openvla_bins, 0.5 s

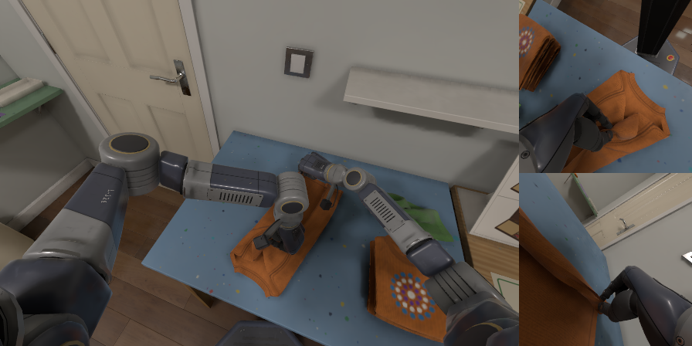R 160 -2 812, -7 16 98, -79 -61 4, 0, tips 13 37 125, 17 51 126, 7 45 63, -10 43 56, -22 42 51. L 35 190 626, -45 27 85, -67 -74 -12, 0, tips 12 -35 124, 18 -49 125, 6 -45 63, -10 -43 56, -22 -42 51. Base. Camera 1460, 0 -64 -77

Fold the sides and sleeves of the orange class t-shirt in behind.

128 128 128 128 128 128 52 127 106 132 125 154 132 128 127 137 128 126 132 128 126 132 128 128 128 128 128 128 54 127 148 132 125 101 132 128 129 136 128 130 135 128 130 134 128 128 128
